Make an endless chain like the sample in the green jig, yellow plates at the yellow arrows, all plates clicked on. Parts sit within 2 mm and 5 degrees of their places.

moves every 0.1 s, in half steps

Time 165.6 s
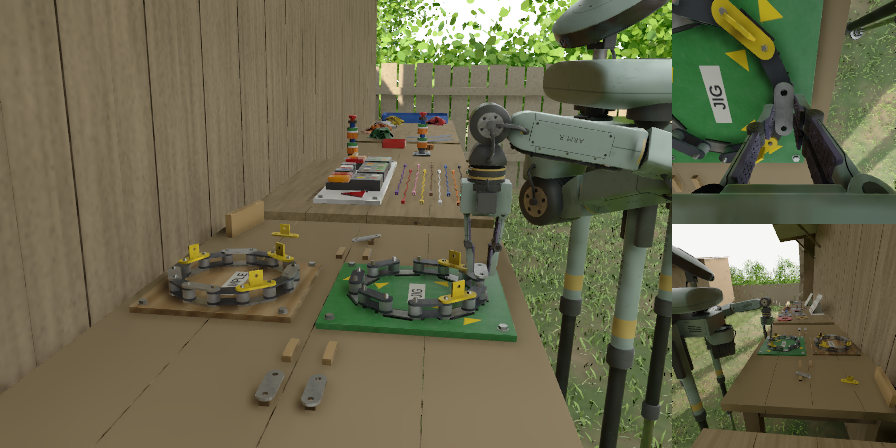C514 R567581504500600500599500485023e655538495

hold
hold
R498504500
R498510502
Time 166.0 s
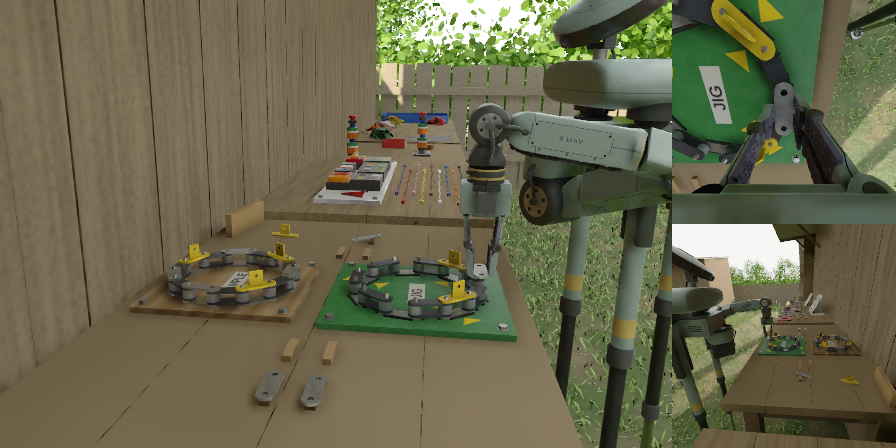C514 R567581504500600500599500485023e655538495

R500514502
R500512500
R500510500
R500510500
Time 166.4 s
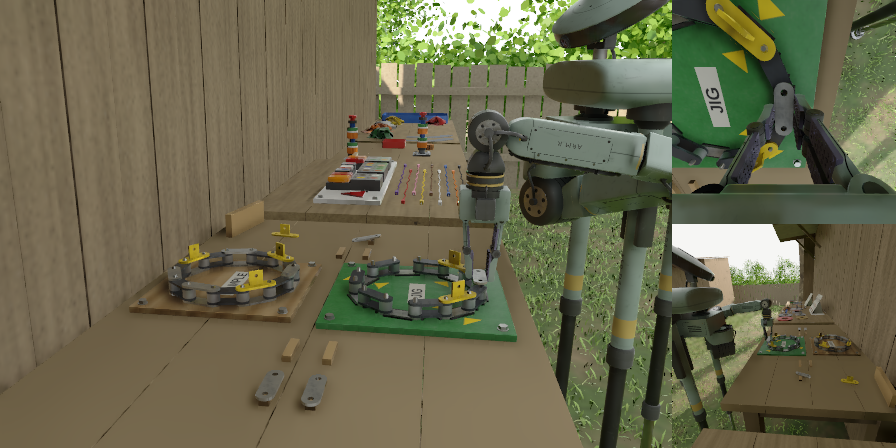C514 R567584504500600500599500485023e655539495

R500510500
R500508500
R500512500
R500516500
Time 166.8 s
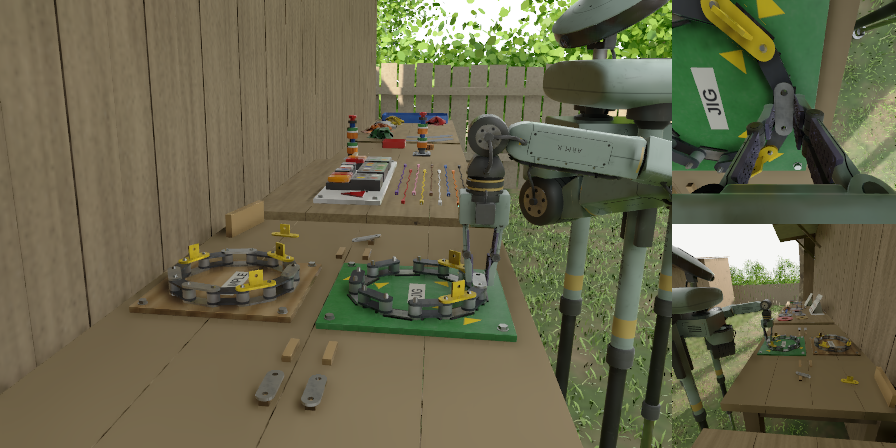C514 R567585504500600500599500485023e655540495

R500520500
R500524500
hold
hold
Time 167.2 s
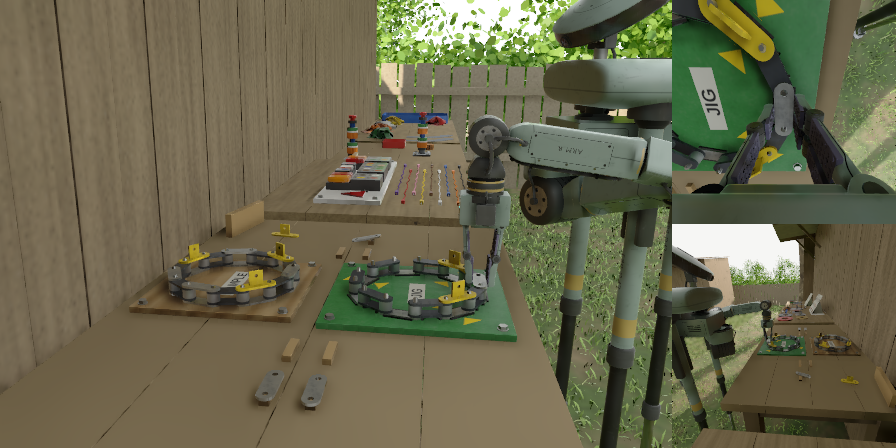C514 R567586504500600500599500485023e656540494

hold
R500512500
R500502502500502500511
hold
R500500500
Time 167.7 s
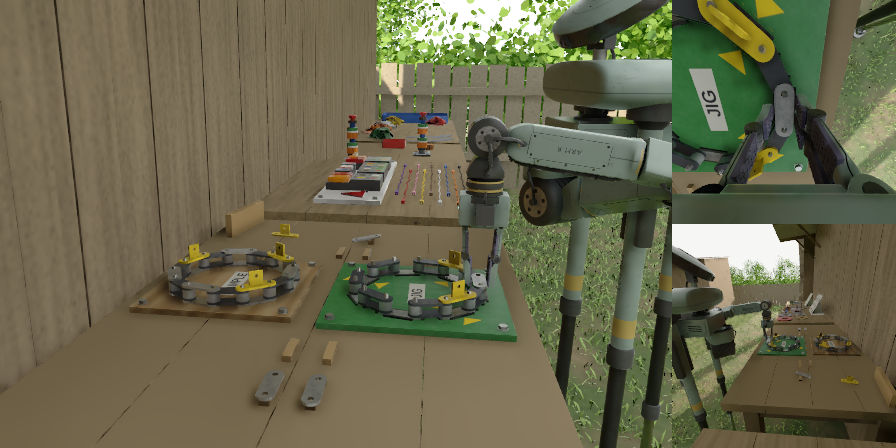C514 R567586504500600500599500484031e656541494

hold
hold
hold
R498480502500494500500
